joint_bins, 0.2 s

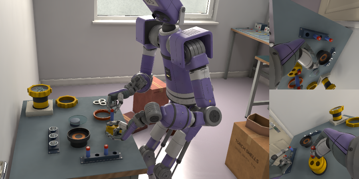R joints 18 13 -52 127 -36 -65 110, 392 65 118, 47 68 -56, 83 -56 0, 4, tips 15 33 124, 16 60 125, 7 45 62, -10 43 56. L joints 9 28 5 119 52 -60 132, 464 200 102, 69 -72 -7, -14 -23 96, 16, tips 15 -25 124, 15 -68 125, 6 -44 74, -10 -40 66. Torso joints 466. Base. Camera 880 1245 794, -42 -82 -40, -90 43 6

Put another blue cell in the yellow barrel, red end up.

128 128 128 128 128 128 128 0 128 128 128 128 128 128 128 128 128 128 128 128 128 129 124 138 96 122 133 41 128 128 128 128 128 128 128 128 128 128 128 128 128 128 128 128
